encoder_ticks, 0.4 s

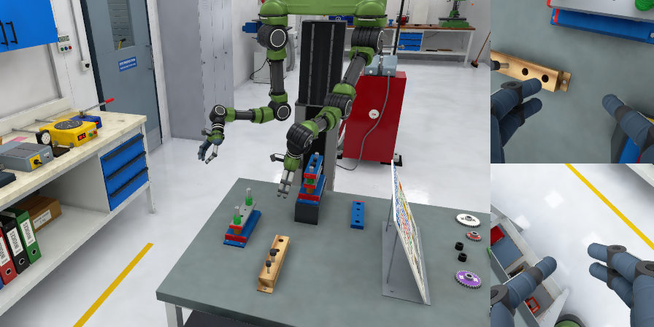R joints 49 -13 113 47 -81 63, 424 -463 991, 47 -34 -82, -57 -82 1, 33, tips 0 -25 145, 12 24 147, -12 25 147. L joints -16 46 48 19 -107 23, 710 -9 1043, 35 -17 -92, -93 -16 -33, 63, tips 0 41 146, 12 -40 146, -12 -39 147. Torso joints 783. Base. Camera 1935 253 1760, -85 -29 -43, -31 95 -1
2604,1901,3335,2588,1131,2767,33,0,-25,145,12,24,147,-12,25,147,1864,2568,2592,2270,826,2309,63,0,41,146,12,-40,146,-12,-39,147,783,0,0,2048

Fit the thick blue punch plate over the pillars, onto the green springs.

2604,1901,3335,2588,1131,2767,33,0,-25,145,12,24,147,-12,24,147,1901,2582,2551,2102,790,2053,63,0,40,146,12,-39,146,-12,-39,147,783,0,0,2048
